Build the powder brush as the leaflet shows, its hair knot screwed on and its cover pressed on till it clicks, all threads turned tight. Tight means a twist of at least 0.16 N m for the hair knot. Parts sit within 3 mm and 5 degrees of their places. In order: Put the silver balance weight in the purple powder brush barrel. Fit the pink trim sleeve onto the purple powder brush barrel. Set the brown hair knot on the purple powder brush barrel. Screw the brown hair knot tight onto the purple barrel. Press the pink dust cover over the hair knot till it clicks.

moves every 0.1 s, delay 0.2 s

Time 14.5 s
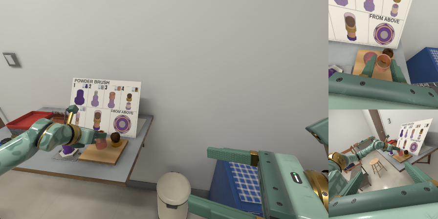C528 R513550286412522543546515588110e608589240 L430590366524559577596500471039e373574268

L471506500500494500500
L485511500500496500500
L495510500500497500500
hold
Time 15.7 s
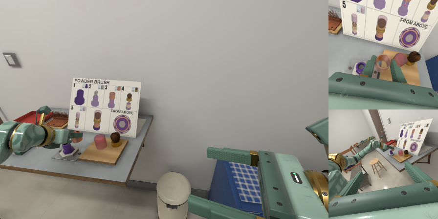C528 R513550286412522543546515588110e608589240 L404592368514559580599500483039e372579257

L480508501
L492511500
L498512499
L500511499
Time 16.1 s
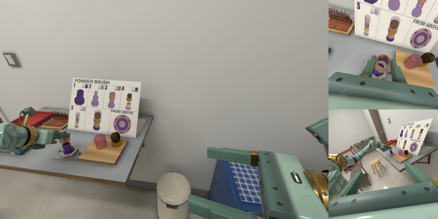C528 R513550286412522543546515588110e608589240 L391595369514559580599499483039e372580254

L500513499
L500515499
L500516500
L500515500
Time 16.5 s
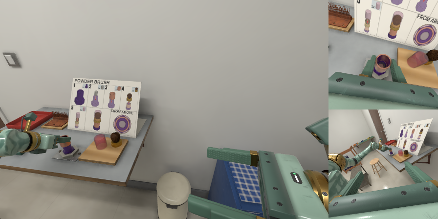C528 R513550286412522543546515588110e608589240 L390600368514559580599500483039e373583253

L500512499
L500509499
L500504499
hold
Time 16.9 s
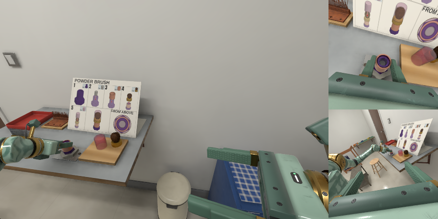C528 R513550286412522543546515588110e608589240 L390607369514559580599500483039e375585253

hold
L500501499500500500532
hold
hold
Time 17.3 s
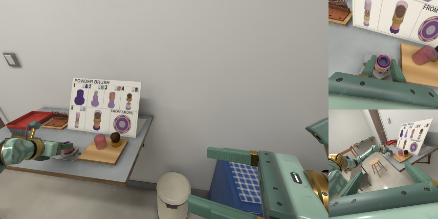C528 R513550286412522543546515588110e608589240 L390607369514558580599500483039e375585253

L500499500
L500498500499499500500
L500494499498497499500
L500489498496494498500
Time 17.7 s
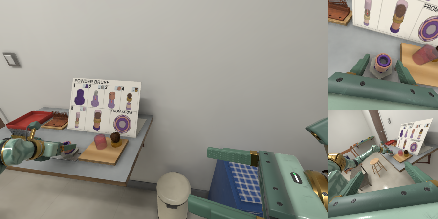C528 R513550286412522543546515588110e608589240 L390607369514558580599500483071e375585252

L501483497493490496500
L504480498491487495500
L511481500490486494500
L516485502490486494500
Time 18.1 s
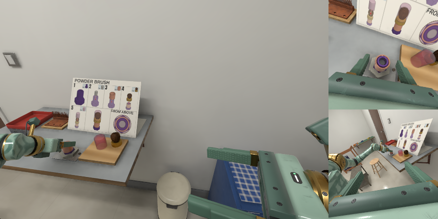C528 R513550286412522543546515588110e608589240 L391602368508564576600494495071e373580256

L520491504490486495500
L522496505490486495500
L520498505492488495500e499466527
L518499504493490495500e500466523
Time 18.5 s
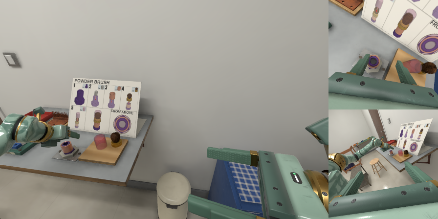C528 R513550286412522543546515588110e608589240 L397597368499574567598487515071e371572265

L514500503493490496500e504476522
L515500504492488496500e513503525
L521500505491486494500e522521530
L526500506490486494500e526519533
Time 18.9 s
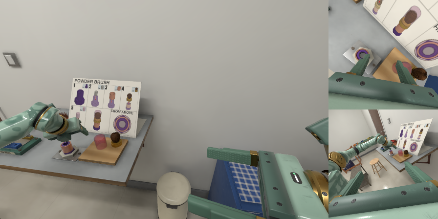C528 R513550286412522543546515588110e608589240 L404597370492582556592484536071e373560279

L526499506490486494500e525509532
L525498506490486494500e525502530
L524498505491486495500e524498528
L524498505491486495500e524495526
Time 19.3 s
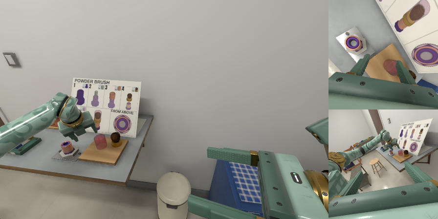C528 R513550286412522543546515588110e608589240 L413597372490590543582483555071e382565289

L525499505490486494500e524493525
L525498505490486494500e524491522
L524498505491486495500e524490520
L524498505491486495500e526490520
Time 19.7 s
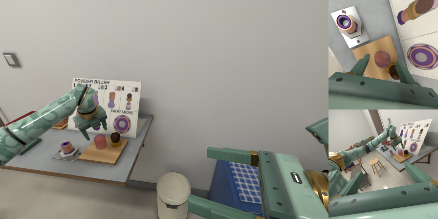C528 R513550286412522543546515588110e608589240 L424597375490596526566486574071e392563301

L524499504490486494500e526490518
L523499504491487495500e524489515
L520498504493489496500e522489513
L515498502494491496500e517492509
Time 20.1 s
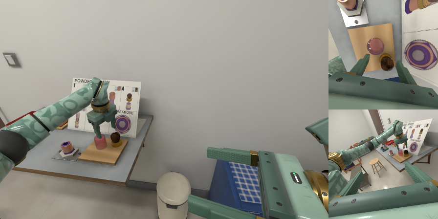C528 R513550286412522543546515588110e608589240 L436597377496600508546495589071e406558311

L510498501496494497500e511494506
L505499501
hold
hold
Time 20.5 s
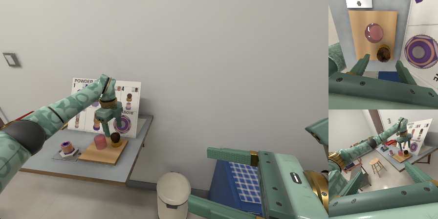C528 R513550286412522543546515588110e608589240 L441596378500600500535500594071e411555314

L499500499
L499501499
L499508499
L499517499e497504498
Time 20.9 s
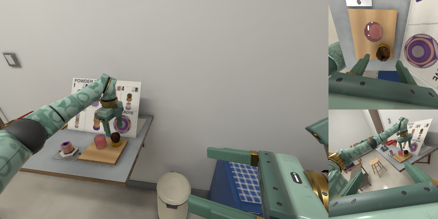C528 R513550286412522543546515588110e608589240 L442596379500600500535500594071e412555314

L499525500e497505498
L499529500e499509498
L499526499
L499521499
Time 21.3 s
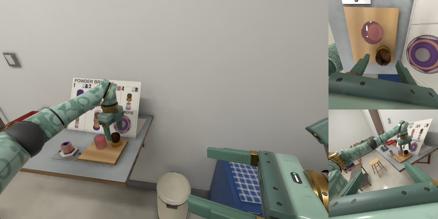C528 R513550286412522543546515588110e608589240 L441603379500600500535500594071e411557314

L499516499
L500512499
L500507499
hold
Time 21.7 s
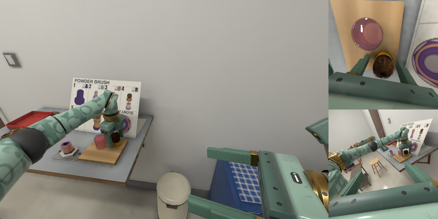C528 R513550286412522543546515588110e608589240 L441613379500600500535500594071e411561313

hold
hold
L500499500500500500460
L500499500500500500460
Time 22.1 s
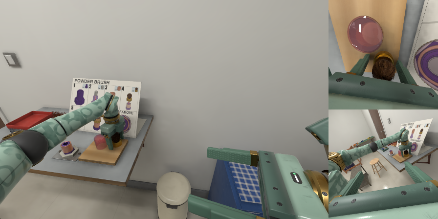C528 R513550286412522543546515588110e608589240 L441615379500600500535500594071e411562313

L500499499500500500460
L500499499500500500490
L500493499500498500490
L500483500500495500490
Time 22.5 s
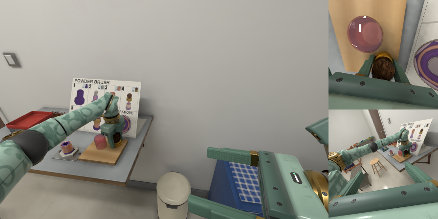C528 R513550286412522543546515588110e608589240 L441615379500600500535500594048e411562313

L497471500501492500500e495482503
L493462499500489500500
L485461497500487500500
L474466495500487500500
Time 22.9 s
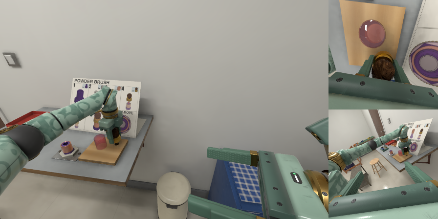C528 R513550286412522543546515588110e608589240 L440604378500600500524500597048e409555313

L463475493500486500500
L454487491500486500500
L451497490499486500500
L449502490499485500500
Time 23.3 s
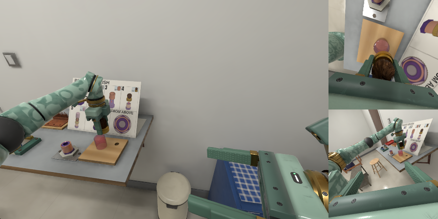C528 R513550286412522543546515588110e608589240 L425593376500600500503500600048e400550309

L452504490500486501500
L456504491500487501500
L465502493500490501500
L475501495500493500500
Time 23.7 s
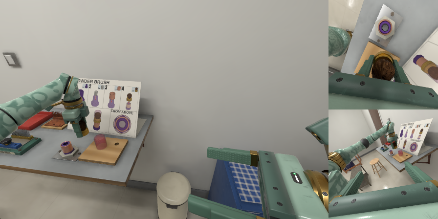C528 R513550286412522543546515588110e608589240 L406595372500600500484500599048e392550303

L485501497500496500500
hold
hold
hold
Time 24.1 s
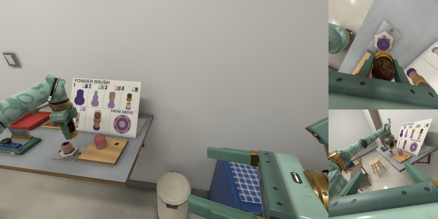C528 R513550286412522543546515588110e608589240 L397595370500600500475501597048e388550300

L492499495
L484500491
L483503491
L487507493
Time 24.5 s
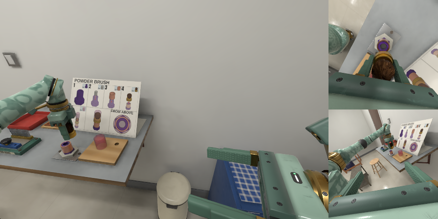C528 R513550286412522543546515588110e608589240 L394595369500600499475500597048e387550299

L492509496
L498508498
L500507499
L500506499
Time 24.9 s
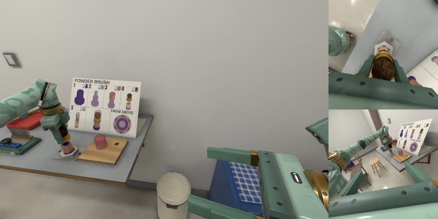C528 R513550286412522543546515588110e608589240 L390599367500600499475501597048e384551295

L500505499
L500504499
hold
hold
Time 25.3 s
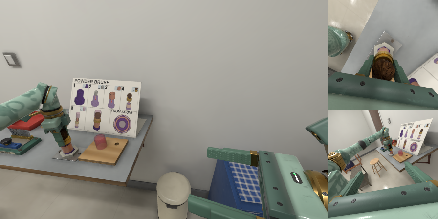C528 R513550286412522543546515588110e608589240 L390602367500600500475500597048e384552295

L499501500500521500500
L499501500499543500500
L499501499499551500500
L500501499499552500500
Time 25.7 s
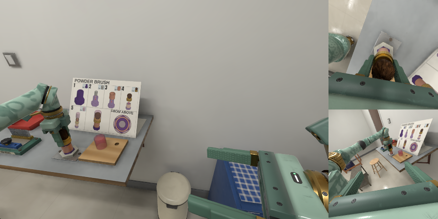C528 R513550286412522543546515588110e608589240 L389602367500600500506500600048e383552295

L500501499499553499500
L500501499499552499500
L500501499499553500500
L500501499499553500500
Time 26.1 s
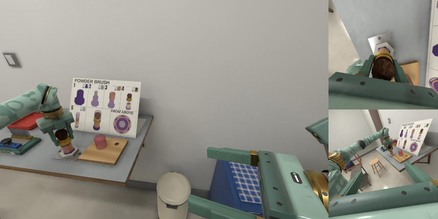C528 R513550286412522543546515588110e608589240 L389602367500600500568500574048e383551295

L500501499499553500500
L500501499498552500500
L500501499498552500500
L500501499498552500500
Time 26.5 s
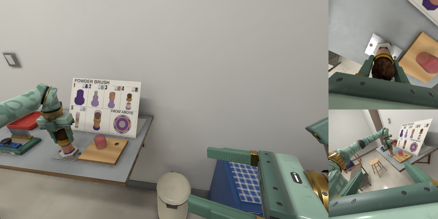C528 R513550286412522543546515588110e608589240 L390602367500600501600500503048e383550295

L499501499499552500500
L499501499499552499500
L499501499498552500500
L500501499499552500500
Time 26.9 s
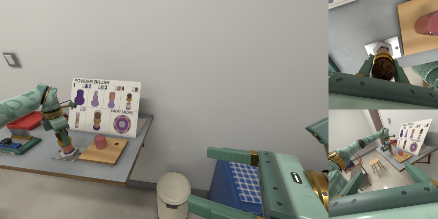C528 R513550286412522543546515588110e608589240 L389602367500600501573501432048e383549295

L500501499499551500500
L500501499499552500500
L500501499499552500500
L500501499498553500500
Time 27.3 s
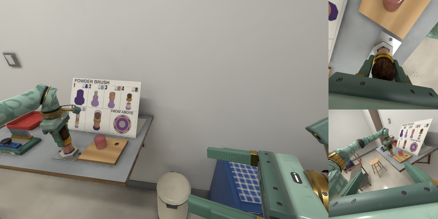C528 R513550286412522543546515588110e608589240 L390602367500600501505501400048e382548294

L500501499498552500500
L499501499499548500500
L499501499499530500500
L499501499499511501500
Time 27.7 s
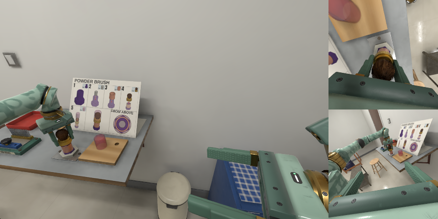C528 R513550286412522543546515588110e608589240 L390602367501600501433501426048e383547295

hold
hold
L500500500500500500500
hold
hold
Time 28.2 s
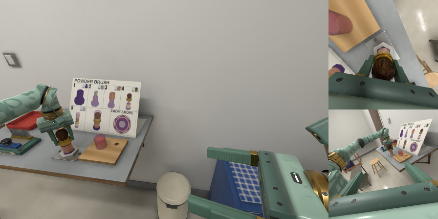C528 R513550286412522543546515588110e608589240 L390602367501600501420501440048e383547295

hold
L500499500500500500500
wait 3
L500499499500500500514
L500500499
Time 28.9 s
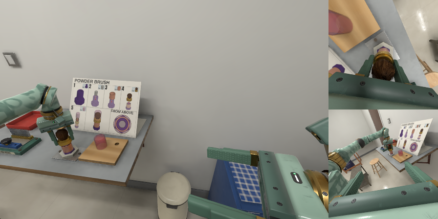C528 R513550286412522543546515588110e608589240 L390602367501600501420501440048e383547295

hold
hold
L500499500
L500499499500485501500
L500500499500463501500
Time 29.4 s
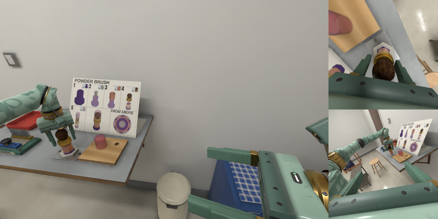C528 R513550286412522543546515588110e608589240 L390602367501600500420501440062e383547295

L500501499500450501500
L500500499500446501500
L500500499501446501500
L500500500501446501500
